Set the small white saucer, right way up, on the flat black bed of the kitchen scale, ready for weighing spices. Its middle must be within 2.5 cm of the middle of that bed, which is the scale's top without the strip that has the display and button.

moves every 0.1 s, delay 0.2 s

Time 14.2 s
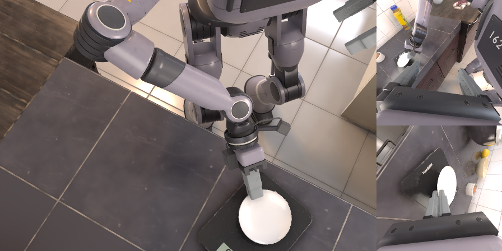C568 R541734302525570433525428435004e466662360 L581683373424562480501532595094e666704404

hold
hold
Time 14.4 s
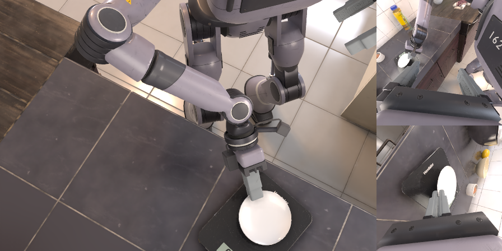C568 R541735302525569433525428435004e466663359 L581683373424562480501532595094e666704404

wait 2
R500506498
R500512497
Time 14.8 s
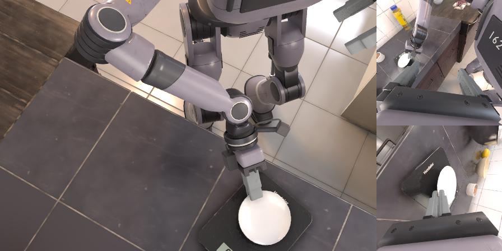C568 R541735302525570433525428435004e466663359 L581683373424562480501532595094e666704404

R500513497
R500509499
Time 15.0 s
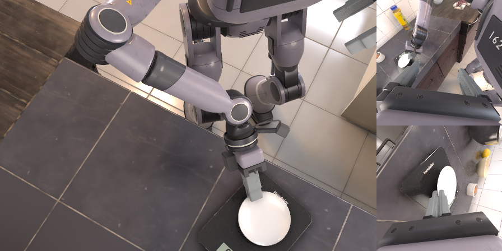C568 R541736302525570433525428435004e467663359 L581683373424562480501532595094e666704404

R500505500
hold
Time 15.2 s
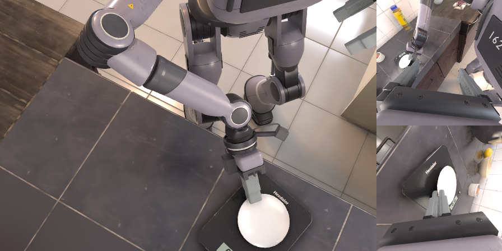C568 R541739301525570433525428435004e467665358 L581683373424562480501532595094e666704404

hold
hold
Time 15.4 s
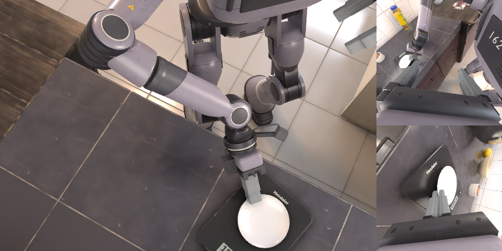C568 R541740301525569432524428436004e467666358 L581683373424562480501532595094e666704404

R500501500501500500515
hold
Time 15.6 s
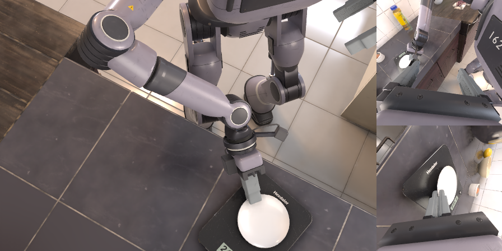C568 R541740301525569432524428436004e467666358 L581683373424562480501532595094e666704404

hold
hold
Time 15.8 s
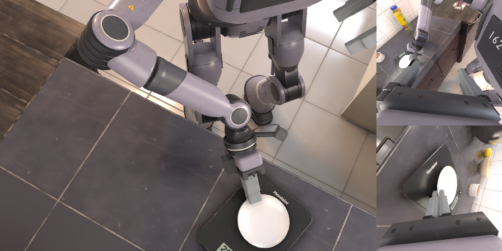C568 R541740301525569432524428435004e467666358 L581683373424562480501532595094e666704404

hold
hold
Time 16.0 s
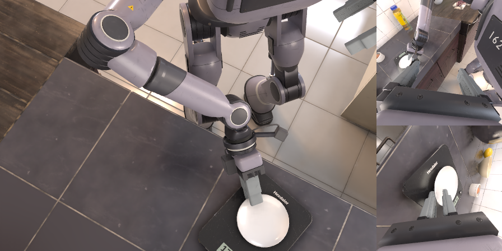C568 R541740301525569433524428435019e467666358 L581683373424562480501532595094e666704404

R499497504
R496494510
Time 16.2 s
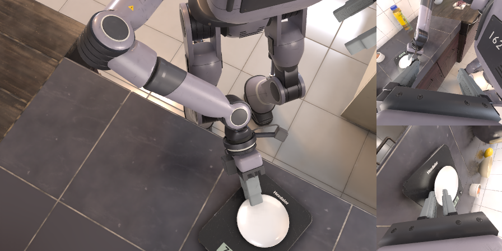C568 R541740301525570433524428435019e467666358 L581683373424562480501532595094e666704404

R492485520502500501506
R489475530507500502500
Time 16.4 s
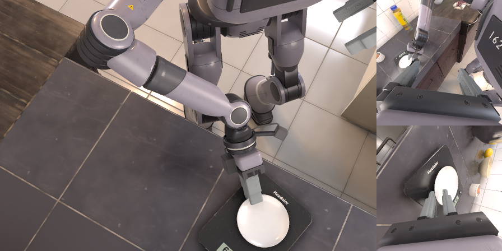C568 R541739302525570433524428435019e467666358 L581683373424562480501532595094e666704404

R488466533511500504540e484472522
R488463532514500506540e487472523
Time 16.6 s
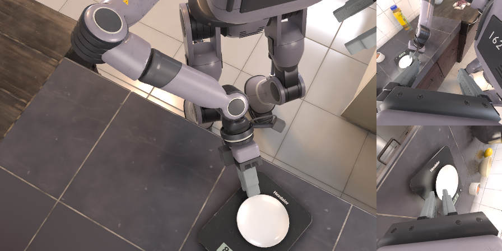C568 R539736307525571434525430433019e465664360 L581683373424562480501532595094e666704404

R491465527514500505540
R494471520510500503525
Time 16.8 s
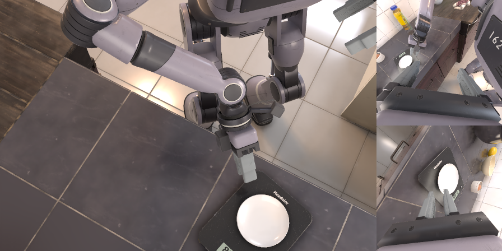C568 R536728314522577441527437428039e461658364 L581683373424562480501532595094e666704404

R496480512505500502500
hold
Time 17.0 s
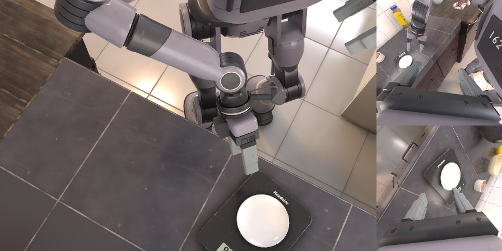C568 R534721319520583448529445422077e459653369 L581683373424562480501532595094e666704404

R500498501
R500500499
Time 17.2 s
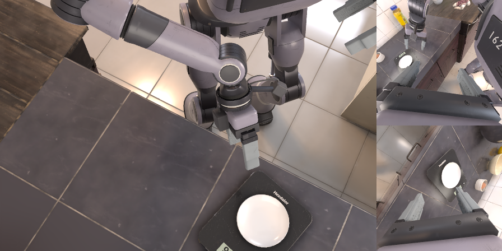C568 R533717321519585450530447421079e458651371 L581683373424562480501532595094e666704404

hold
hold
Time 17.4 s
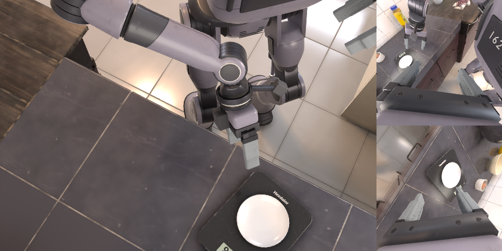C568 R533717321518585450530447421079e458650371 L581683373424562480501532595094e666704404

hold
hold
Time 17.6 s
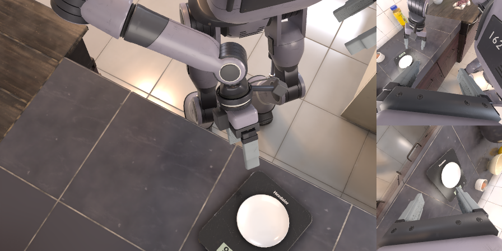C568 R533717321518585450530447421079e458650371 L581683373424562480501532595094e666704404

hold
hold
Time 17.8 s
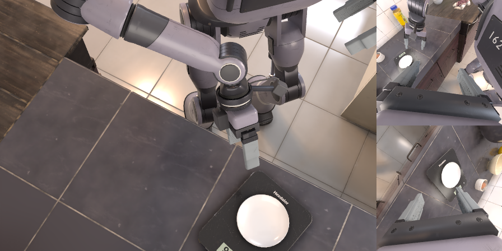C568 R533717321518585450530447421079e458650371 L581683373424562480501532595094e666704404

hold
hold
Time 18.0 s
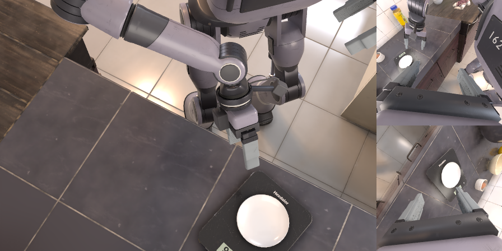C568 R533717321518585450530447421079e458650371 L581683373424562480501532595094e666704404

done
